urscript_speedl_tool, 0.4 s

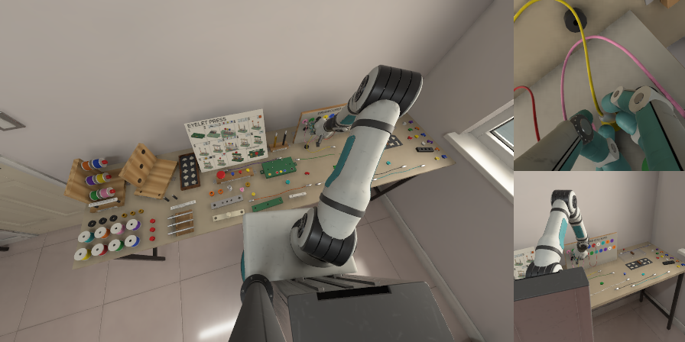R 344 778 702, -14 83 55, -22 -56 80, 37, tips 0 28 100, 15 -3 145, 15 21 147, -8 24 144, -15 -3 145. Base. Camera 917, 0 88 48, 100 0 0

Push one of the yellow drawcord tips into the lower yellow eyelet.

speedl(in_tool([-0.019, -0.058, -0.086, 0.10, -0.09, 0.18]), a=5)
rq_move(192)
set_thumb([0.000, 0.000, 0.000])
set_index([0.000, -0.003, 0.002])
set_middle([0.000, 0.000, 0.000])
set_ring([-0.005, -0.018, 0.007])
set_little([0.000, -0.003, 0.002])
set_base([0.000, 0.000, 0.000])
